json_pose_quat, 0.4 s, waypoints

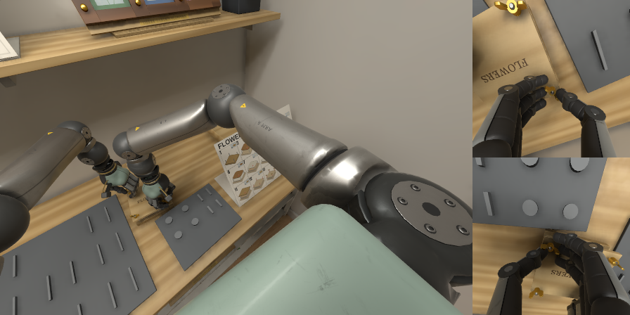R 553 10 66, 0 1 -100, -30 95 1, 16, tips 0 -14 144, 23 12 146, 0 19 147, -23 12 146. L 674 124 68, 0 -1 -100, 47 88 -1, 14, tips 0 17 145, 23 -14 146, 0 -15 147, -23 -14 146. Base. Head -34 49. Camera 120 -43 698, 54 -37 -75, -56 -83 0
{"right": {"position": [0.553, 0.010, 0.066], "rotation": [0.003, -0.152, 0.988, 0.004], "gripper": 0.016, "thumb": [0.000, -0.014, 0.144], "index": [0.023, 0.012, 0.146], "middle": [0.000, 0.019, 0.147], "ring": [-0.023, 0.012, 0.146]}, "left": {"position": [0.674, 0.124, 0.068], "rotation": [0.000, 0.243, 0.970, -0.003], "gripper": 0.014, "thumb": [0.000, 0.017, 0.145], "index": [0.023, -0.014, 0.146], "middle": [0.000, -0.015, 0.147], "ring": [-0.023, -0.014, 0.146]}, "base": [0.000, 0.000, 0.000], "head": [-0.593, 0.850]}

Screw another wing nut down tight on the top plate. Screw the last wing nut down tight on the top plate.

{"right": {"position": [0.551, 0.008, 0.060], "rotation": [0.001, -0.154, 0.988, 0.001], "gripper": 0.001, "thumb": [0.000, -0.011, 0.143], "middle": [0.000, 0.013, 0.146]}, "left": {"position": [0.675, 0.123, 0.068], "rotation": [0.000, 0.320, 0.947, -0.001], "gripper": 0.000, "thumb": [0.000, 0.004, 0.139], "index": [0.023, -0.008, 0.144], "middle": [0.000, -0.007, 0.144], "ring": [-0.023, -0.008, 0.144]}, "head": [-0.591, 0.850]}
